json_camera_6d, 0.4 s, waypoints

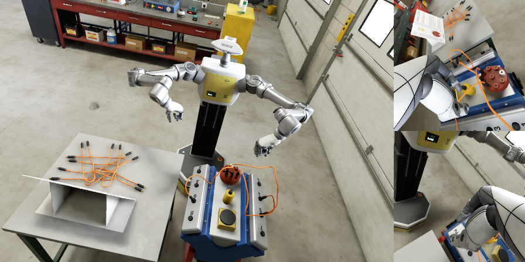R -132 -67 1338, -16 72 68, 93 -13 36, 15, tips 15 29 134, 16 73 135, 7 47 80, -11 44 71. L 354 128 1259, 2 78 63, 100 -8 6, 16, tips 15 -28 134, 17 -73 135, 7 -47 80, -11 -43 71. Base. Camera 1200, 14 -73 -66
{"right": {"position": [-0.132, -0.067, 1.338], "rotation": [-0.345, -0.685, 0.641, 0.925, -0.134, 0.355], "gripper": 0.015, "thumb": [0.015, 0.029, 0.134], "index": [0.016, 0.073, 0.135], "middle": [0.007, 0.047, 0.080], "ring": [-0.011, 0.044, 0.071]}, "left": {"position": [0.354, 0.128, 1.259], "rotation": [-0.096, -0.624, 0.775, 0.995, -0.079, 0.060], "gripper": 0.016, "thumb": [0.015, -0.028, 0.134], "index": [0.017, -0.073, 0.135], "middle": [0.007, -0.047, 0.080], "ring": [-0.011, -0.043, 0.071]}, "base": [0.000, 0.000, 0.000]}

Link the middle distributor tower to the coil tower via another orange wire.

{"right": {"position": [-0.163, -0.077, 1.340], "rotation": [-0.329, -0.775, 0.540, 0.921, -0.138, 0.364], "gripper": 0.014, "thumb": [0.015, 0.028, 0.134], "index": [0.016, 0.073, 0.135], "middle": [0.007, 0.047, 0.080], "ring": [-0.011, 0.044, 0.071]}, "left": {"position": [0.287, 0.141, 1.205], "rotation": [0.071, -0.669, 0.740, 0.995, 0.103, -0.002], "gripper": 0.015, "thumb": [0.015, -0.028, 0.134], "index": [0.017, -0.073, 0.135], "middle": [0.007, -0.047, 0.079], "ring": [-0.012, -0.044, 0.072]}, "base": [0.000, 0.000, 0.000]}
